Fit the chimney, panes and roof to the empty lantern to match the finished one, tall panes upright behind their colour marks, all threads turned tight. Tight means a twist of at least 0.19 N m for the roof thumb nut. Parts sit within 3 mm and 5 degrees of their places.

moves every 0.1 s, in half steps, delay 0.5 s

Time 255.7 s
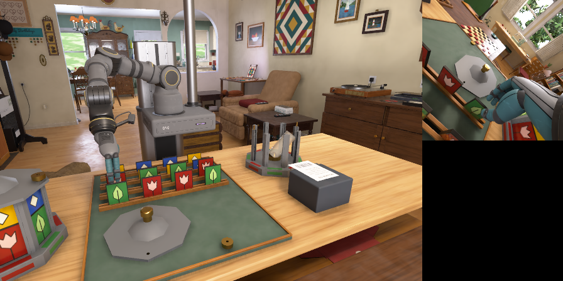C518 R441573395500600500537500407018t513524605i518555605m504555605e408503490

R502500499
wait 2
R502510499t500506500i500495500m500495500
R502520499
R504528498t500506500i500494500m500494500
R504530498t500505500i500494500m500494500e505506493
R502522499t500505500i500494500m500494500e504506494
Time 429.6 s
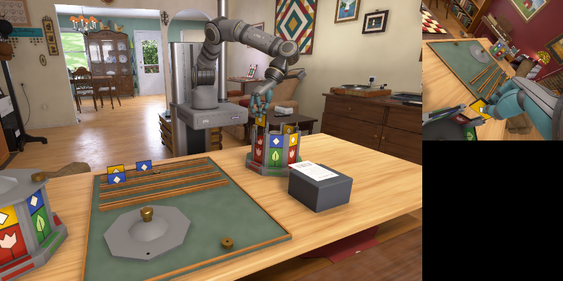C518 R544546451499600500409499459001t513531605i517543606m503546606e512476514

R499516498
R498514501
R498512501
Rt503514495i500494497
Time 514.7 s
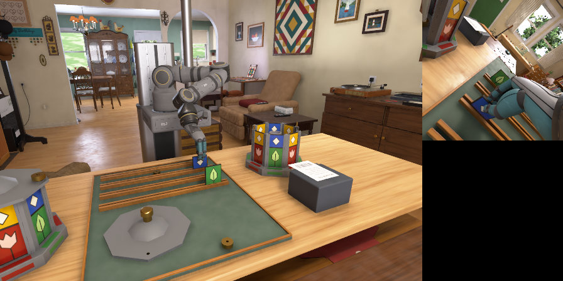C518 R494581447504600495538494408000t513533604i518546605m503546605e514518540

R499498498
R500502500
R500506500
R498508501e502514504
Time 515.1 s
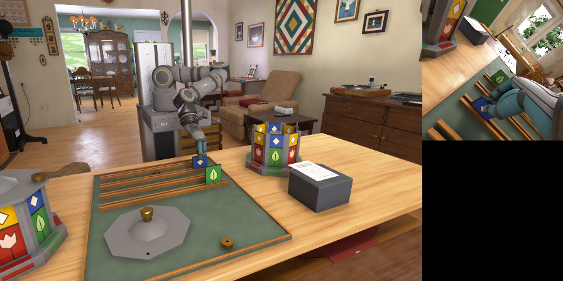C518 R494581447503600495538494408000t513533604i518546605m503546605e514517540

R497508499e502514499
Re501508502
R499504498
hold
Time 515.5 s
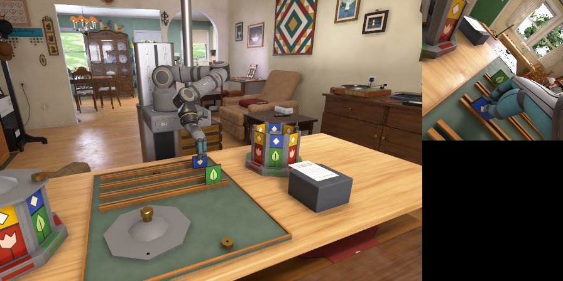C518 R494581447503600496538495408000t513533604i518546605m503546605e514517540

hold
hold
hold
R497504499
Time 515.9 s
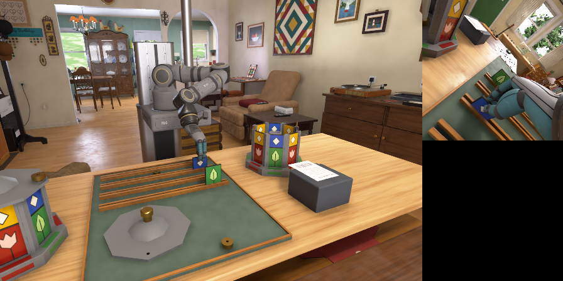C518 R494582447503600496538495408000t513533604i518546605m503546605e514518540

R497510499t501508498i499495498
R497514499t500503499i500498499m500499499
R499514498t500499500i500501500m500501500
R500510500i500501500m500502500
Rt500498500i500502500m500502500
Rt500498500i500503500m500503500
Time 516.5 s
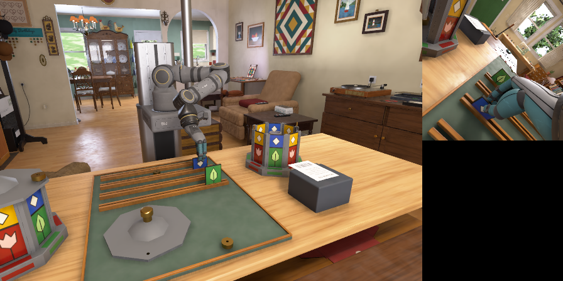C518 R494582447503600496538495408000t513533604i518546605m503546605e514518540

Rt500494500i500506500m500506500
R497500499t500494500
Rm500504500
Ri500502500
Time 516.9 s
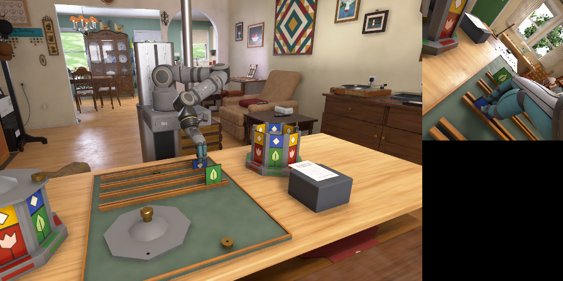C518 R494584447503600496538495408003t512531604i518547605m503547605e514519539

hold
R499496498
R499488498
R499472498
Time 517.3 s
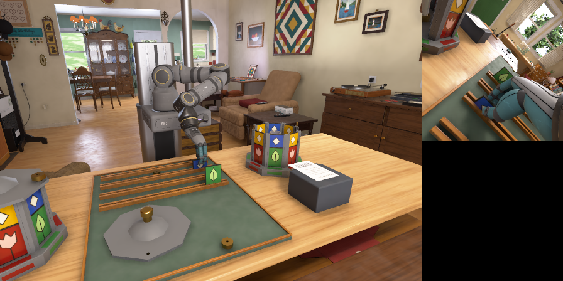C518 R494585448503600496538495408013t512527604i518552605m503552605e514519539

R500454496e500482504
R503442485501500502500
R511438469
R519442445504500503500
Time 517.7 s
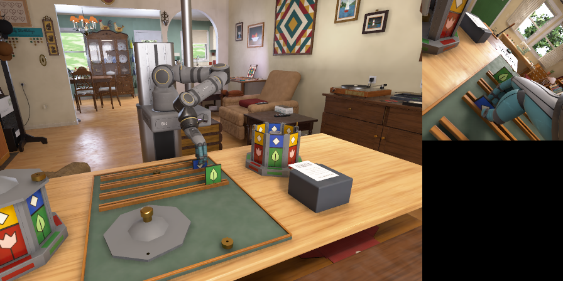C518 R494585447503600496538495408017t512525604i518554605m503554605e514519539

R529448420e485486445
R533456402504502503500e479496428
R537464393504502503500e474502423
R536472399504502503500e471502425
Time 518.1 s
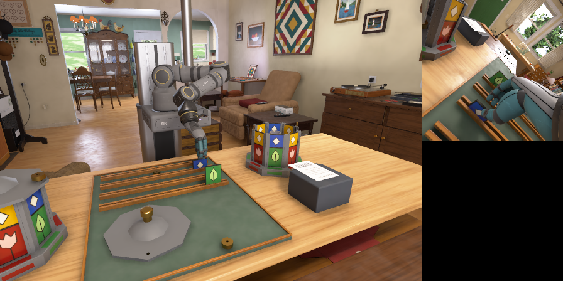C518 R494578447503600496538495408017t512525604i518554605m503554605e514517540

R531478412e471502434
R523490432501502502500e475504447
R516506452e482510464
R508520471e489512479
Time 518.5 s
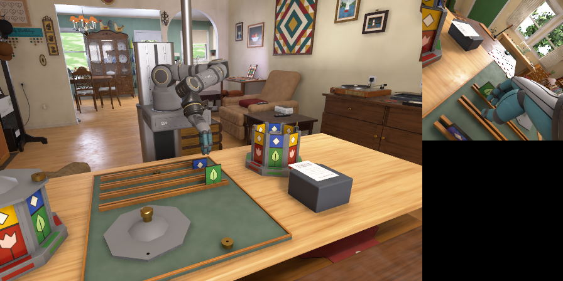C518 R499571435501600498538498408017t512525604i518554605m503554605e512514533

R503526485500500500500e495514489
R502522495e498510496
Re499506498
hold
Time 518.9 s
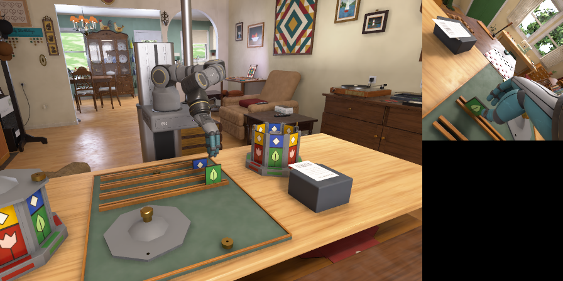C518 R504568422500600500537500407017t512525604i518554605m503554605e508514522

hold
hold
hold
R499506498
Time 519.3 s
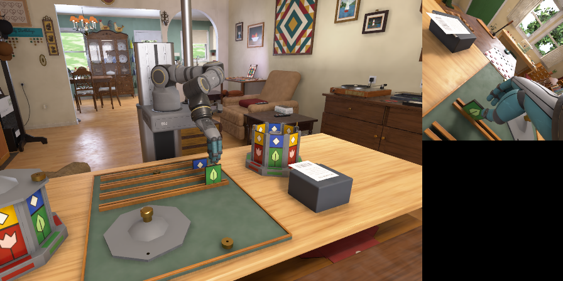C518 R504571420499600500537500407017t512525604i518554605m503554605e507516519

R499512498t500503500i500499500m500498500
R499524498t500505500i500497500m500496500
R499532498t500505500
R499534498t500505500i500496500m500496500
R499528498t500505500i500496500m500496500
R499516498499500498500t500504500m500496500
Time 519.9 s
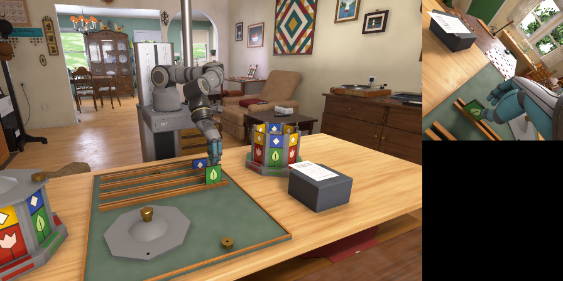C518 R505572419499600500537500407017t512525604i518554605m503554605e507516519

R498508501t500505500i500496500m500496500
Rt500501500i500496500m500501500
R498502501t500500499i500496500m500501500
Rt501505498i500499499m500499499
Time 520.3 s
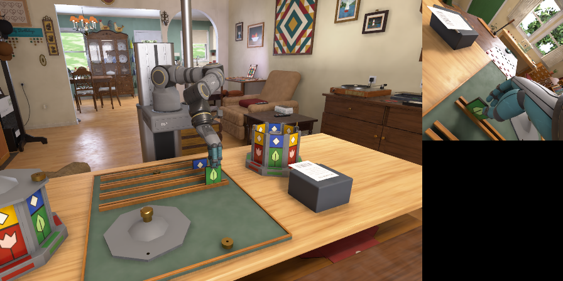C518 R505576419499600500537500407009t512529605i518551605m503550605e506518519

Rt501510497i500497498m500496499
Rt502515495i499494497m500495498
hold
R500498500t501512496i499493497m501495498
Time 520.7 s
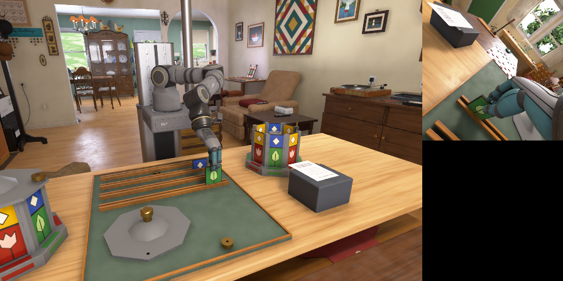C518 R505578419500600500537500407002t512532605i518547605m503547605e506519518

R500490500
R499480498e502500504
R497460499
R498442501
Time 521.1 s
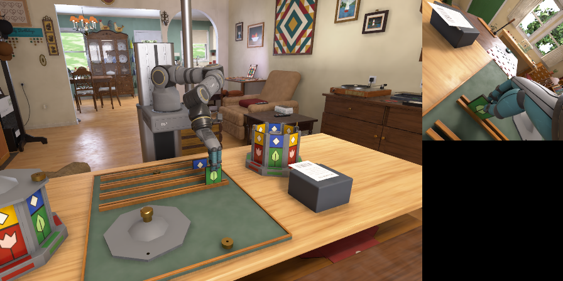C518 R505578419500600500537500407001t513534604i518547605m503547605e506519518

R502418504500496500500
R508398512500492500500
R520388526500484500500e506446524
R534388543500476500500e509448531
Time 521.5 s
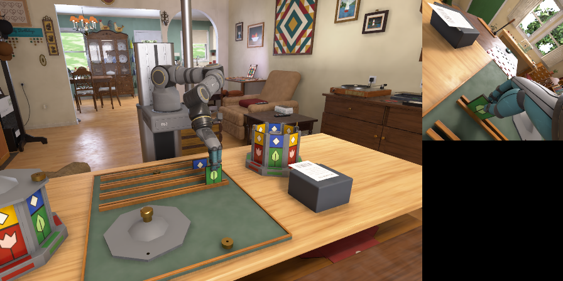C518 R505577419500600500537500407000t513534604i517547605m504547605e506519519

R550402562501464497500e513452547
R562414576501456497500
R571428585501450497500
R573434590501448497500
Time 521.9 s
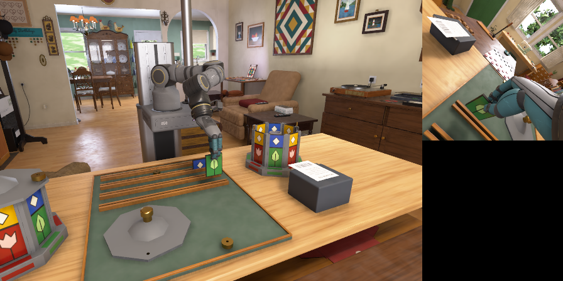C518 R505567420500600500538500408000t513534604i517547605m504547605e507514520

R577438593499446498500
R575440594499446498500e507466557
R578446595499444498500e504470556
R575454594501444497500e502474553
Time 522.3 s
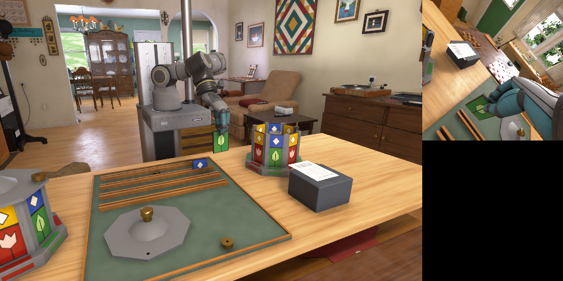C518 R512551428501600500552499415000t513534604i517547605m504547605e508506526

R573468590501448497500e501480546
R568480584501452497500
R560490573499458498500
R549496560499464498500
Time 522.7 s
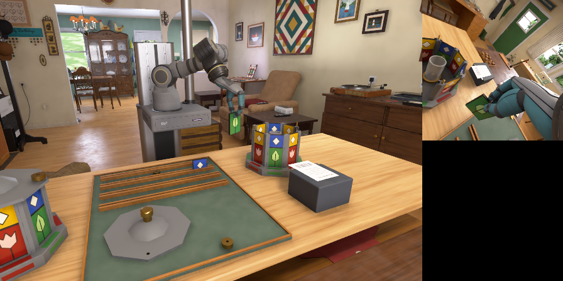C518 R523541442502600499574498432000t513534604i517547605m504547605e510499535

R536506544499472498500
R525514532499480498500
R514522518
R506524508502494499500
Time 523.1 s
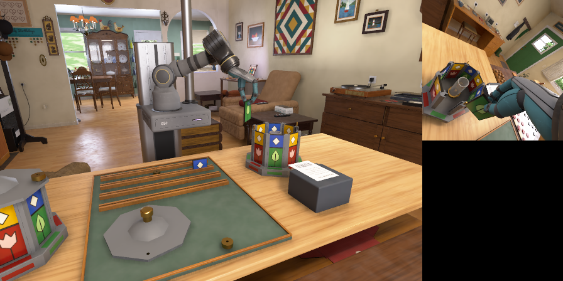C518 R535536456503600500590497456000t513534604i517547605m504547605e510496543

R501518502
hold
R497504499500500500500
hold
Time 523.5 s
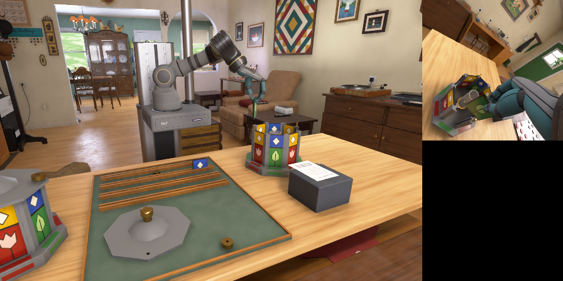C518 R542536465503600499596496472000t513534604i517547605m504547605e510495547

Rt500511496i500493498m500494497
hold
R497500499500498500500
R496506497496490502500
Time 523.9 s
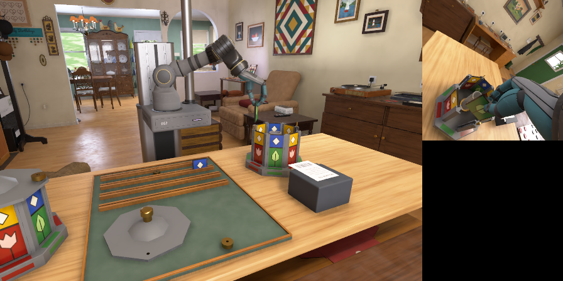C518 R543539466504600500597496474000t513534604i517547605m504547605e511496547

R495514498495482503500
R494518496495482503500
R495520498
R495520498e504512495
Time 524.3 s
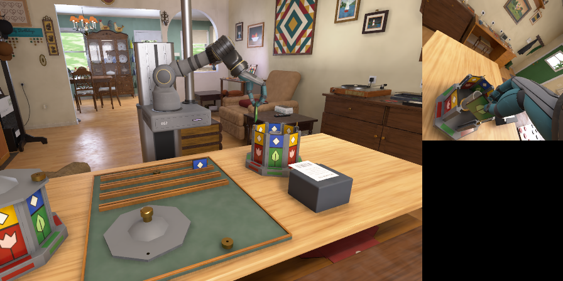C518 R543539466504600500597496474000t513534604i517548605m503547605e511496548

R497520499e505514497
R497518499
R497514499
R497512499
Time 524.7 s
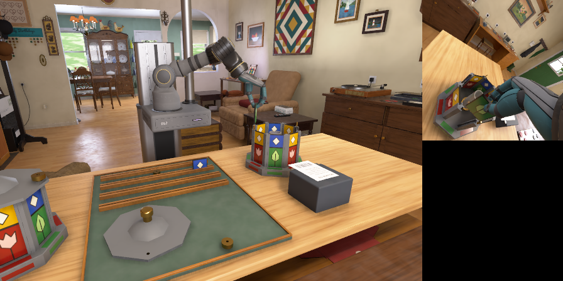C518 R542541466503600498598497481000t513534604i517547605m503547605e511496547

R497510499
R499510498
hold
R498506496
